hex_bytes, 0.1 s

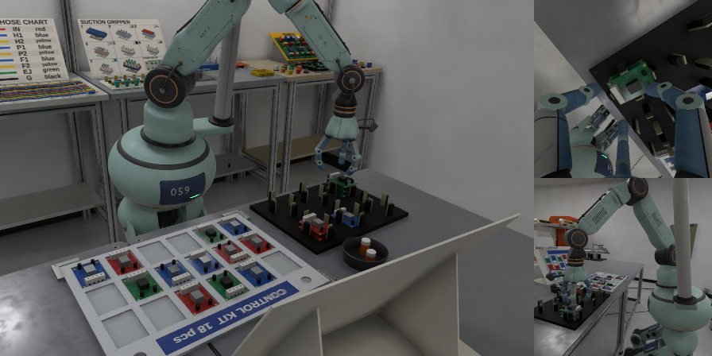R 229 455 1148, 1 100 0, -38 0 -92, 73, tips 0 -44 146, 38 22 147, -39 22 147. Base. Camera 528, 2 40 91, 100 -5 0

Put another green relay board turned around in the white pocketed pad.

8057FD8047FA7FE8037BE800800800800800800800800800800800800
